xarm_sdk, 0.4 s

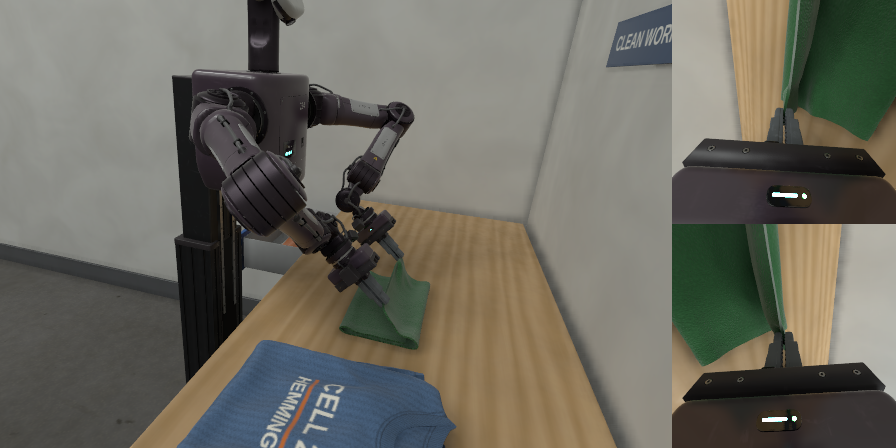R 408 -123 896, 74 1 -67, 67 0 74, 4. L 403 133 895, 75 0 -66, -66 0 -75, 3. Base. Camera 517 -919 1372, -26 90 -36, 95 30 7
right.set_servo_cartesian([408.3, -122.5, 896.0, 132.1, -0.6, 90.6])
right.set_gripper_position(28)
left.set_servo_cartesian([403.2, 132.5, 895.2, -131.3, -0.1, -90.2])
left.set_gripper_position(21)
base.move(0.0, 0.0, 0.0)

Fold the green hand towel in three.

right.set_servo_cartesian([382.3, -127.7, 870.7, 128.5, 0.2, 90.4])
right.set_gripper_position(0)
left.set_servo_cartesian([377.1, 133.1, 871.1, -127.4, -0.1, -90.2])
left.set_gripper_position(0)
base.move(0.2, 0.0, 0.0)
